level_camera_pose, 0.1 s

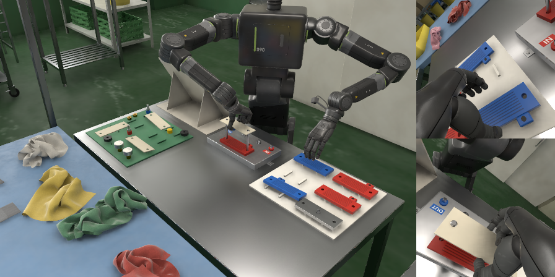R 109 837 1454, -4 100 3, 76 1 65, 34, tips 15 13 114, 15 80 115, 6 45 63, -10 43 56, -22 42 51. L 411 885 1328, 0 100 0, 75 0 66, 71, tips 15 -4 125, 21 -90 126, 4 -90 125, -13 -90 122, -27 -88 109. Base. Camera 968, -1 52 85, 100 2 0
R527709613496600503576501565034t500500500i500500500m500500500r500500500l500500500 L603721582500600500575500566071t500500500i500500500m500500500r500500500l500500500 B500500500

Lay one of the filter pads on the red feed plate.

R527717614496600503576501565019t500507499i500493499r500499500 L603721582500600500575500566072m500500501l499496499
